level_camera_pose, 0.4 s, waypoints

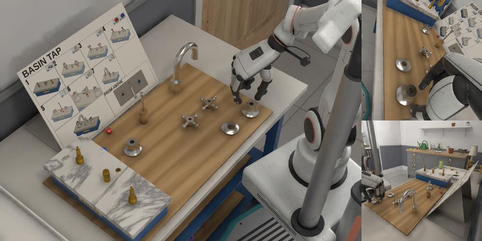R 230 1298 1256, 0 100 -1, -97 0 -26, 23, tips 22 35 177, 22 98 178, 9 62 106, -14 57 94, -30 55 85. Camera 1352, 1 75 66, 100 -1 0
R557825564500600499403500474023t500500500i500500500m500500500r500500500l500500500

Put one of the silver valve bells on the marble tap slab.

R559815561500600499407500463023i499500500m500500499
